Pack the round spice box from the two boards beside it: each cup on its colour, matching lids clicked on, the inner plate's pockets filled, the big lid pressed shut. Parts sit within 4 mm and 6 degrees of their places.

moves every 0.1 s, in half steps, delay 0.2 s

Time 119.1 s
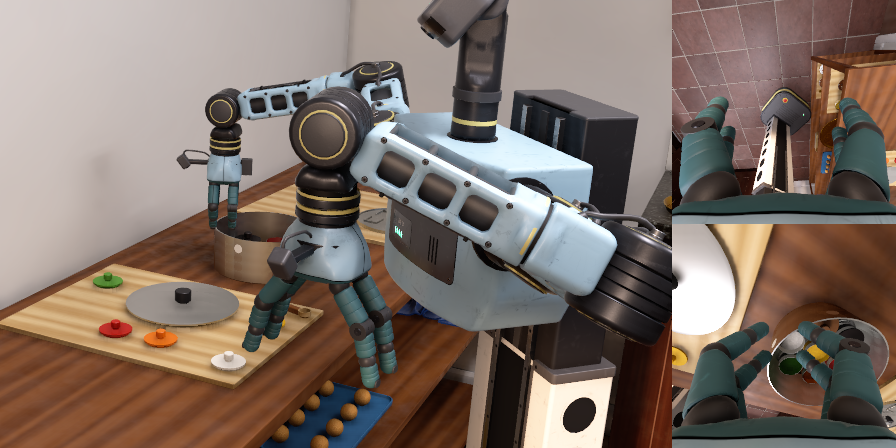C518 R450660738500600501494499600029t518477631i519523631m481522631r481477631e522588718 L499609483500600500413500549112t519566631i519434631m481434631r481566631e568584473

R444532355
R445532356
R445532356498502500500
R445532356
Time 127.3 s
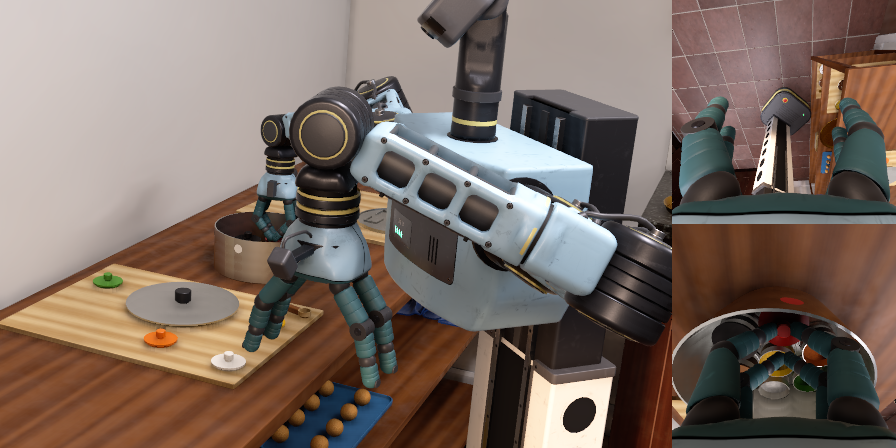C518 R476677770499600497596500471009t518487629i519513630m481505627r481495627e524596718 L499609483500600500413500549112t519566631i519434631m481434631r481566631e568584473

hold
hold
R500512500498500500500i501473485m500481488r500519488
hold
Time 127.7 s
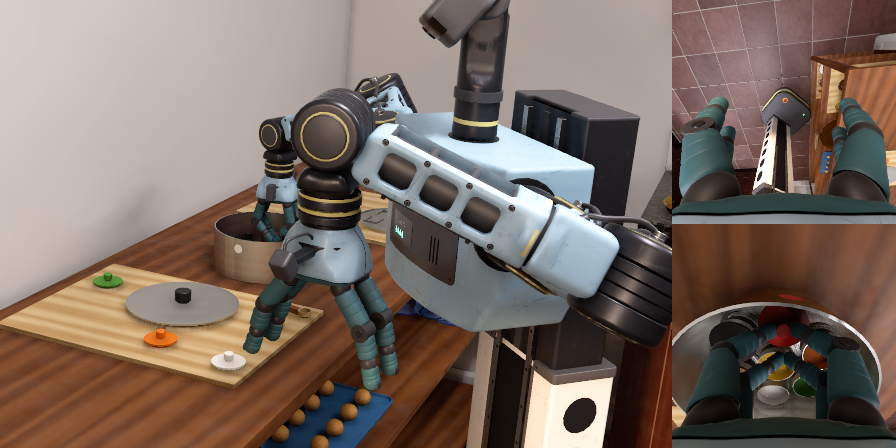C518 R476678770500600501596500471009t518487629i519512629m481505627r481495627e525595718 L499610483500600500413500549112t519566631i519434631m481434631r481566631e568584473

hold
R500506500t500514494i501479489m500485491r500515491
R500502500t500505498i500492497m500495497r500505497
R500500500t500499500i500501500m500501500r500499500
R500496500t500497500i500503500m500503500r500497500
R502478498t500495500i500504500m500505500r500495500
R500454498t500491501i500508501m500511502r500489502
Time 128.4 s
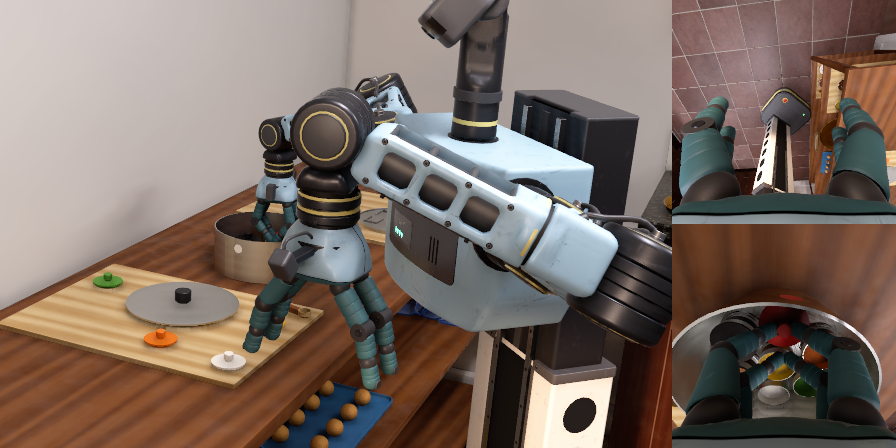C518 R476678770500600501596500471011t518486630i519514630m481506628r481494628e525594718 L499609483500600500413500549112t519566631i519434631m481434631r481566631e568584473

R495432495500496500500t501493501m500512503r500488503
R488422488500488500500m500511503r500489503
R466432473500472500500
R441450454498454500500m500504501r500496501
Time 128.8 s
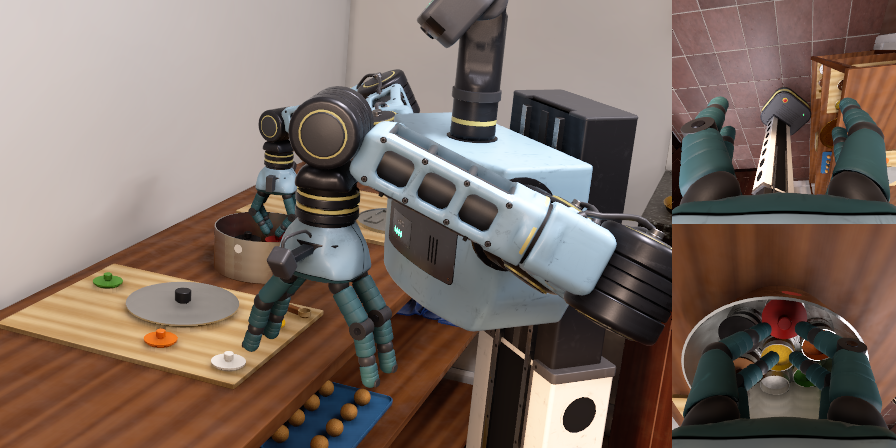C518 R475672770500600500596500471026t518478630i519520630m481515629r481485629e526592718 L499609483500600500413500549112t519566631i519434631m481434631r481566631e568584473

R414468436498434500500
R395478420500420498500m500502500
R384486412500412500500r500499500
R379494408500408500500
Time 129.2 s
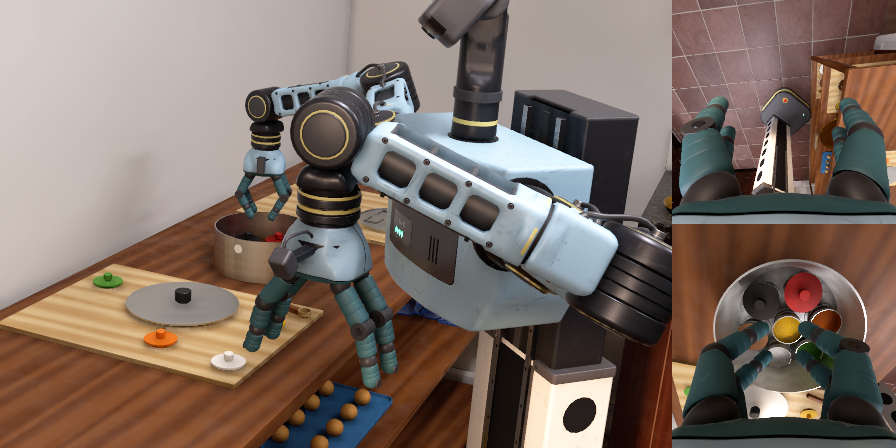C518 R467662763500600500600500494029t519477630i519523631m481522631r481478631e525589718 L499609483500600500413500549112t519566631i519434631m481434631r481566631e568584473

R379502408498406500500
R379510408498408500500
R382526410498410502500
R384540410498410502500
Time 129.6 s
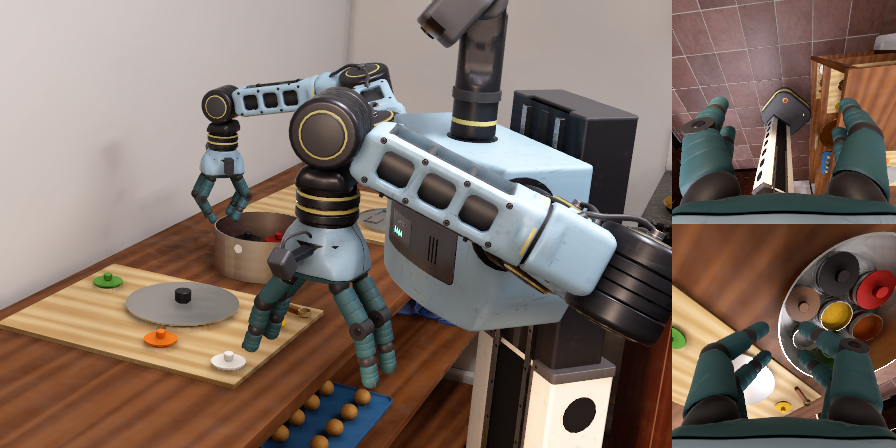C518 R446661748501600501589499546029t519477630i519523631m481523631r481477631e515590718 L499609483500600500413500549112t519566631i519434631m481434631r481566631e568584473

R386548414500412502500
R389552415500414502500
R393550419500418502500
R404546425500426502500
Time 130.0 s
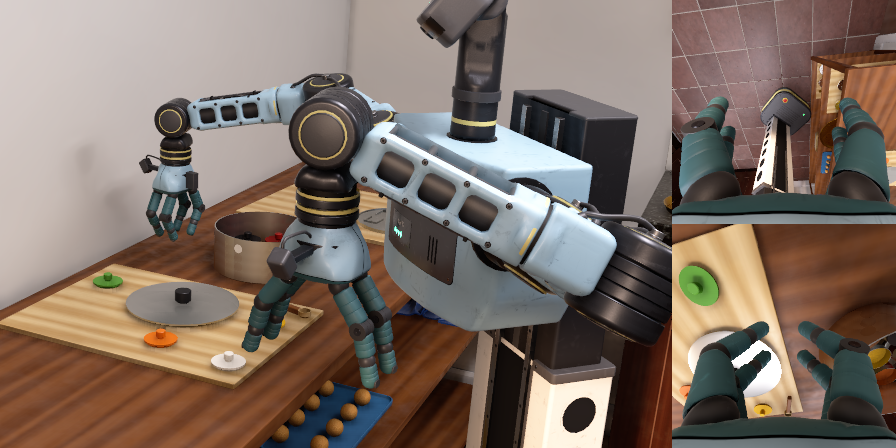C518 R426666733501600500553500585029t519477630i519523631m481523631r481477631e498596715 L499609483500600500413500549112t519566631i519434631m481434631r481566631e569584473

R423536441500440502500
R445526457500456502500
R470514476500474502500
hold
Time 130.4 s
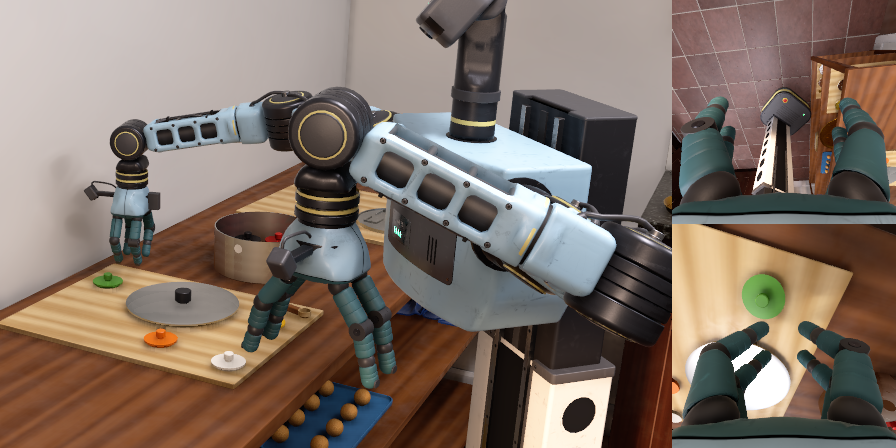C518 R409675720501600500510500599029t519477630i519523631m481523631r481477631e482603706 L499609483500600500413500549112t519566631i519434631m481434631r481566631e569584473

hold
hold
hold
hold
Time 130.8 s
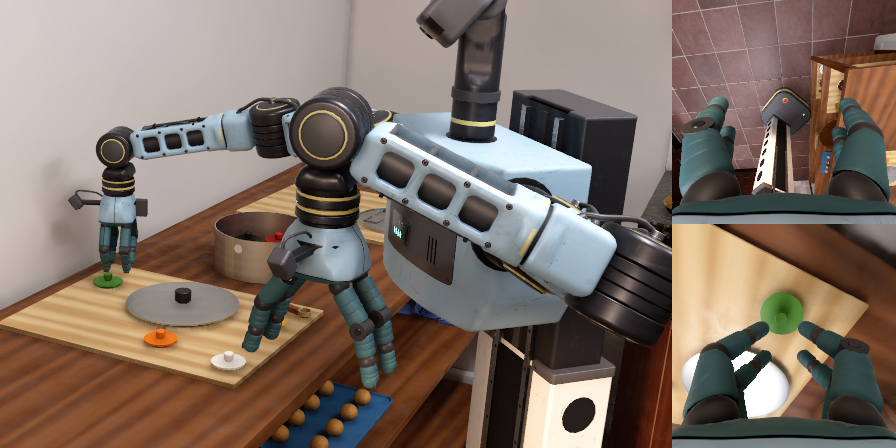C518 R405677717501600500499500600029t519477630i519523631m481523631r481477631e478605703 L499609483500600500413500549112t519566631i519434631m481434631r481566631e569584473

R500512498
R499524496
R499532496500500502500
R501532496
R502522498
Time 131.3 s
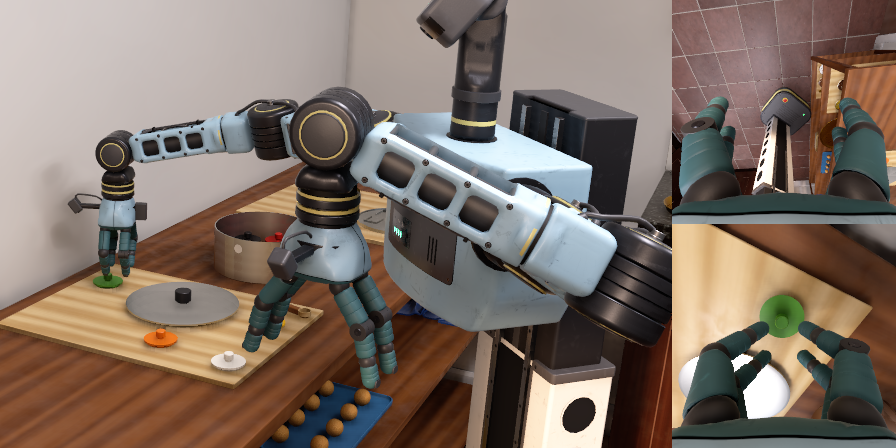C518 R404679717501600500499500600029t519477630i519523631m481523631r481477631e477605703 L499609483500600500413500549112t519566631i519434631m481434631r481566631e569584473

hold
hold
hold
Rt500505500i500495500m500494500r500506500
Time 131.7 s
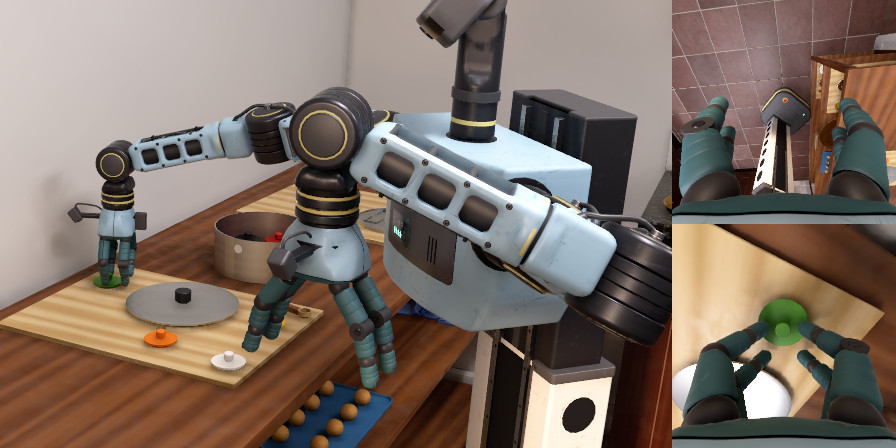C518 R404683717500600500499500600029t519477630i519523631m481523631r481477631e477607702 L499609483500600500413500549112t519566631i519434631m481434631r481566631e569584473

Rt500511500i500489500m500488500r500511500
Rt500508501i500492500m500492500r500508500
Rt500505499i500491497m500491497r500510497
Rt500512495i500480491m500480491r500520491
Rt500519490i500470483m500471484r500529483
